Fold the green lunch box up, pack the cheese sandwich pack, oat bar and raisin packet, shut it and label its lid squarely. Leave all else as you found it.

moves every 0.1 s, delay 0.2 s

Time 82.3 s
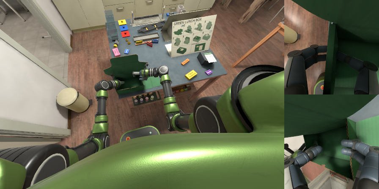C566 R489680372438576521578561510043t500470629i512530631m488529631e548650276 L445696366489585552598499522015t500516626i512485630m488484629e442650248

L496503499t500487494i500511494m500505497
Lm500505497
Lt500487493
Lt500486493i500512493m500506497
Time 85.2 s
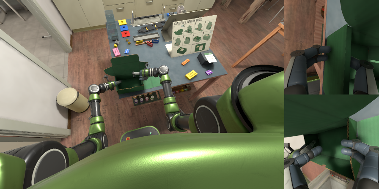C566 R489680372438576521578561510043t500470629i512529631m488530631e549650276 L446695366521578558590462519008t500512629i512489629m488485628e440650247

L499503500495500526500
L498502500496500519500
Lt500484489m500510495
hold
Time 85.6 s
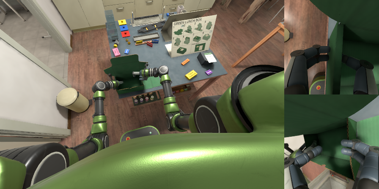C566 R489680372438576521578561510043t500470629i512529631m488530631e548650276 L445696367497584553597491521004t500511627i512489629m488488629e441650248

L498502500500500501500
hold
hold
hold
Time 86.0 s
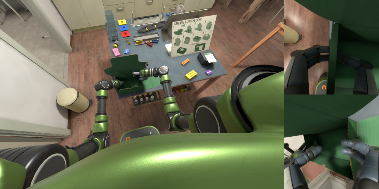C566 R489680372438576521578561510043t500470629i512529631m488530631e548650276 L445696367488585552598501521004t500510626i512489629m488489628e442650248

L498505500t500486491i500514491m500507495
Ri500512503 L498509500t500490494i500511493m500505497
L499513500500501500500t500493497i500509496m500502499
L499517500t500496499i500507497m500499500
L499520500t500497500i500506498m500499501
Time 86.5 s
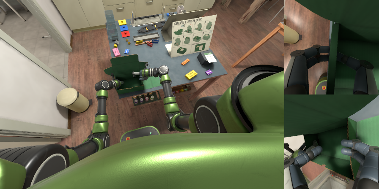C566 R489680372438576521578561510043t500470629i512530631m488530631e548650277 L445696367488585552598501521004t500510626i512489629m488489628e442650248

Ri500510503 L499523500t500498500i500504500m500499501
L499522500498501500500t500499501i500504500m500499501
R499508499498500501500 Li500503501m500499501
Ri500509503 Lt500500502m500499501
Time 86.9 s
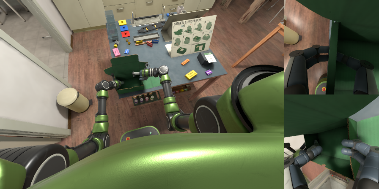C565 R489680372438575521578561511044t500470629i512531631m488530631e548650278 L445698368488584553598501521005t500510625i512489628m488488628e442650249

Rm500504501 Lm500499501
hold
Ri500508503 L499515500500500500500m500499500
hold
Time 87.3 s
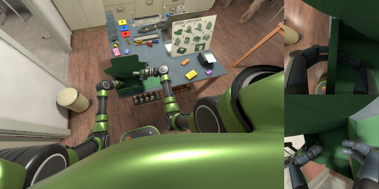C565 R489680373438575521578561511044t500470629i512531631m488530631e548650278 L445699368488585552598501521006t500511626i512488629m488487629e442650250

Li500502501
hold
R500506499499501501500i500507503 L499512500t500494497i500506498m500504498
R503501500499502501500 L499509500t500488492i500511495m500509495
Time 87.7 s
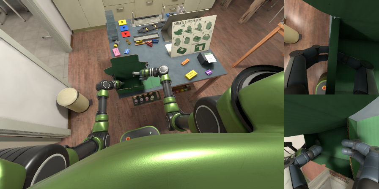C565 R489680372438575521578561511044t500470629i512531631m488530631e548650278 L445699368488585551598501521007t500511627i512489629m488486629e442650250

R504492500499503501500 L499508500t500484488i500515492m500512493
R503481500m500503501 Lt500485489
R512474500499498499500i500504501 Lt500485489i500516492m500511494
R527471500499492495500i500496498m500498499 L499507500
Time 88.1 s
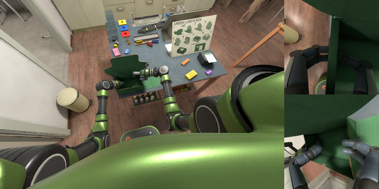C566 R490679372438576521578561509046t500470629i512533632m488532631e548650276 L445699367488585551598501521004t500509626i512488629m488488628e442650250

R543473502499489493500i500494497m500497499
R552476505498490492500i500494497m500497499
R557480509497494493500 L499507500502501497500
R558484512496498494500i500498500 L498507500503500493500
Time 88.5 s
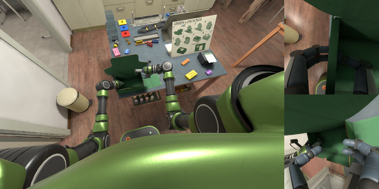C566 R496671372439578518580559513046t500470629i512533632m488532631e549649279 L445699367488585551598501521004t500509626i512489629m488489628e442650249

R558491517495503497500i500499500 L497507500504500488500
R557498521493507500500 L497507500505500485500
R556505524492510502500 L497507500505501484500
R555509526492512504500 L498507500505501484500
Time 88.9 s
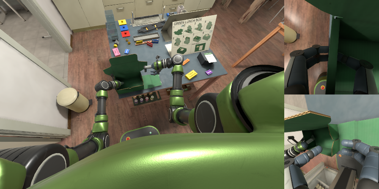C566 R514666375444582512582555514043t500470629i512530631m488530631e552648286 L445699367492585552598496521004t500509626i512489629m488489628e441650249

R545509521494510504500 L498507500504501487500
R529506513 L499507500503500491500
hold
R504501502
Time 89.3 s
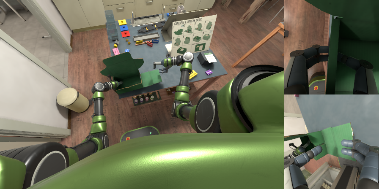C566 R531668382442581512581558500043t500470629i512530631m488530631e558645293 L445699367506584554596480521004t500509626i512489629m488489628e440650248

R500500501500501499500
hold
hold
R500503500
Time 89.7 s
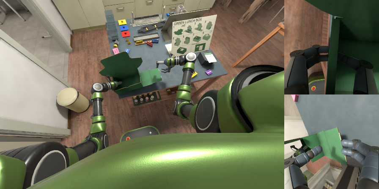C566 R534668384442580512581559498043t500470629i512530631m488530631e559645294 L444699367509583555595476521004t500509626i512489629m488489628e440650248

R501519500501501501500
R499536499501501502500
R486539495501497502500
R473530492501494501500 L501507501
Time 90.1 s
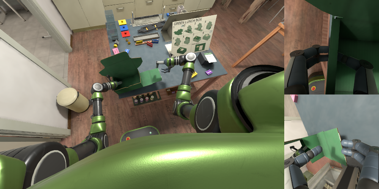C566 R534669384442580513581559497043t500470629i512530631m488530631e559645294 L444699367509583555595476521004t500509626i512489629m488489628e440650248

R470516491503494502500 L501507501501500504500
R477506493504497504500 L502507501500501509500
R486501495505500506500 L502507501499501513500
R489497496506501506500 L502507501498500515500
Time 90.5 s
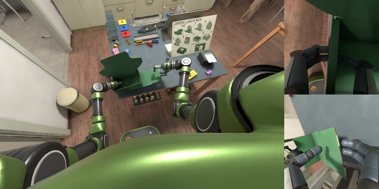C566 R529680382440579512580560501043t500470629i512530631m488530631e557646292 L444699367508583555595477521004t500509626i512489629m488489628e440650248

R484490495506499506500 L502508501498500516500
R476481493506497505500 L502508501498500515500
R469473492506494505500 L501508501499500511500
R465470490505494505500m500499500 L500507501500500507500
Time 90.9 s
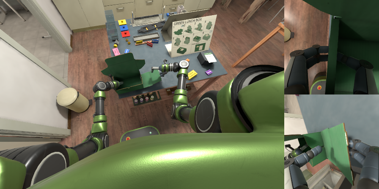C566 R524679381435574516576565505043t500470629i512530630m488530631e556647289 L445699367496585552597491521003t500509626i512489629m488489628e441650248

R459471489506497506500
R453473488506501508500 L499507500
R449480488506504509500m500498500
R447487488505505509500
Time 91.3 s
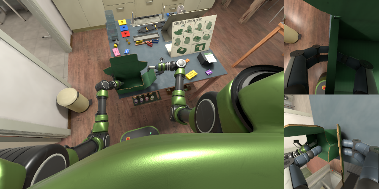C566 R514671378431570517572568513044t500470629i512530631m488531631e553648286 L445699367488585551598501521003t500509626i512489629m488489628e442650249

R446496488504505505500
R447504488504505500500
R451514489504503495500m500499500
R458522490504502492500
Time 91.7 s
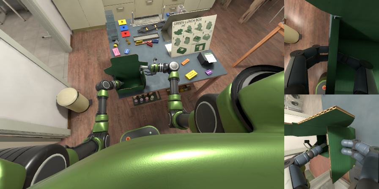C566 R498665375426563524567573514043t500470629i512530631m488530631e550649279 L445699367488585551598502521004t500509626i512489629m488489628e442650249

R469525493503501491500
R479523495503501492500
R489516497
R495508499501500498500
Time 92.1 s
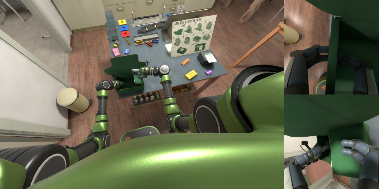C566 R485670372431567528572568515043t500470629i512530631m488529630e548650274 L445699367488585551598502521004t500510626i512489629m488489628e442650249

R506492501499500504500
R518478504497499509500t500495503i500504503m500505503
R536469507496499513500t500493506i500506506m500509507
R551469509495497513500i500505505m500510507
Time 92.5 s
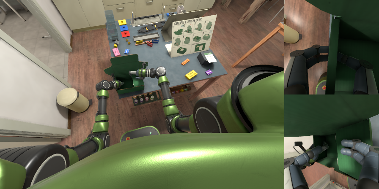C566 R482674372434569530575565516042t500470629i512530631m488528630e548650274 L445699367488585551598502521003t500510626i512489629m488489628e442650249

R555479510495497511500m500509505
R550491509495497508500
R544500509496497506500
R541505509497498505500
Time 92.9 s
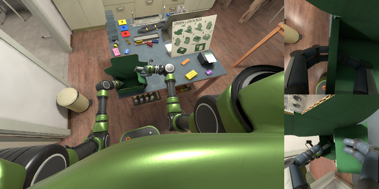C566 R495665374425561525565574514057t500463635i512536636m488537637e550650277 L445699367488585551598502521004t500510626i512489629m488489628e442650249

R539507509497499504500m500500499
R538509508497502503500m500497499
R537510508497503502500m500496498
R537512508498505502500
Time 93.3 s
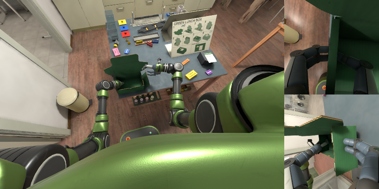C566 R508665377421557521560579512058t500463635i512536636m488540638e552649282 L445699367488585551598502521004t500510626i512489629m488489628e442650249

R539516510498508502500
R540519510498510503500
R531516508
R518510505499505501500
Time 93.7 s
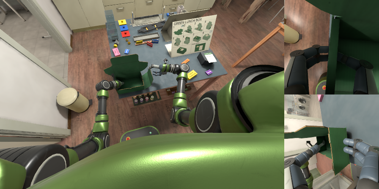C566 R520669379420555523558581508056t500463635i512536636m488537636e555648284 L445699367488585551598502521004t500510626i512489629m488489628e442650249

R507504502
hold
hold
hold
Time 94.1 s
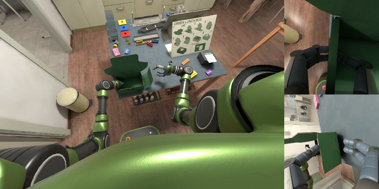C566 R528673382421554528557582503056t500463635i512536636m488537636e557648285 L445699367488585551598502521004t500510626i512489629m488489628e442650249

R499512500
R499524500
R499535501
R498537501
R489527498500496500500
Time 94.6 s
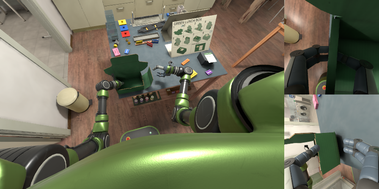C566 R528675382421554528557582502056t500463635i512536636m488537636e557648285 L445699367488585551598502521004t500510626i512489629m488489628e442650249

R478514495500492499500
R465498491501489499500
R456486488502488499500
R451482487503493499500
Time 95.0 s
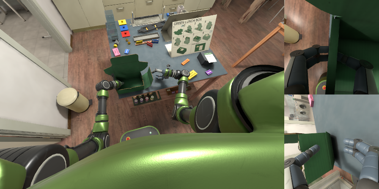C566 R525685381420554526557582504056t500463635i512536636m488537636e557647288 L445699367488585551598502521004t500509626i512489629m488489628e442650249

R447485486504498498500
R446491486506503493500
R449496487508505488500m500499500
R461499491509505484500t500503499i500498499m500497499
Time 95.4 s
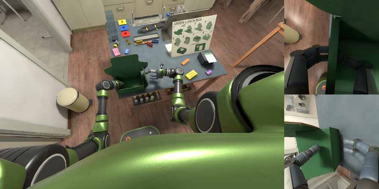C566 R511681378419555519558581511056t500463635i512536636m488537636e554648285 L445699367488585551598502521004t500510626i512489629m488489628e442650249

R475502494508504483500t500506498i500496499m500495499
R485503497508503483500t500508498i500494499m500494499
R490504498506502484500t500498499i500501499m500501499
R494503499505501489500t500495500
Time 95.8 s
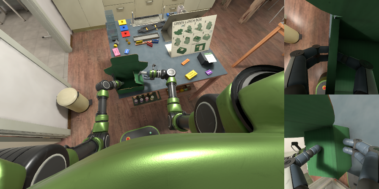C566 R498680375429564528569571515051t500466634i512534635m488534635e550650276 L445699367488585551598502521003t500510626i512489629m488489628e442650249

hold
Rt500496500
hold
R499500500500500499500
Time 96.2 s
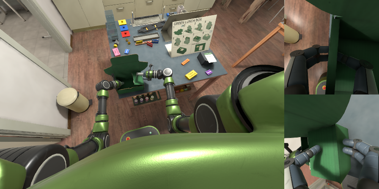C566 R496681375438571533578560517053t500464633i512535635m488534635e549650273 L445699367488585551598502521004t500510626i512489629m488489628e442650249

Rt500499501
hold
Rt500500501
hold
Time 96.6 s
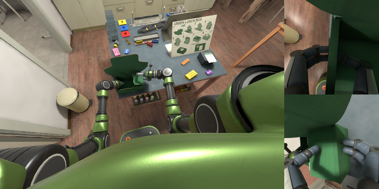C566 R496682375439572533579559517056t500462633i512535635m488535635e549650273 L445699367488585551598502521004t500510626i512489629m488489628e442650249

Rt500501500
hold
R499501499t500502500
hold
Rt500502500
R499501500
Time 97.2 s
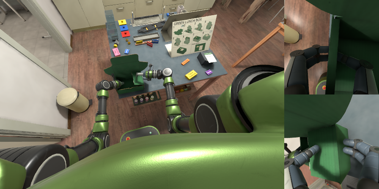C566 R496681375439572533579559517055t500462634i512535635m488535635e549650273 L445699367488585551598502521004t500510626i512489629m488489628e442650249

hold
hold
Rt500502499
R499501500501501498500t500506496i500495496m500495496
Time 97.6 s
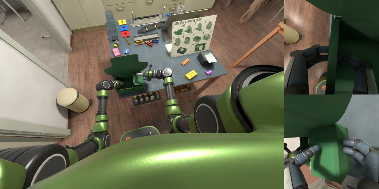C566 R496682374439572533579559517054t500463634i512535635m488535635e549650273 L445699367488585551598502521004t500510626i512489629m488489628e442650249

R498503501503501495500t500505496
R497504501505502491500t500504497i500495497m500500499
R496505501506502489500t500503499i500496499m500502502
R496508502507503486500t500505500i500495500
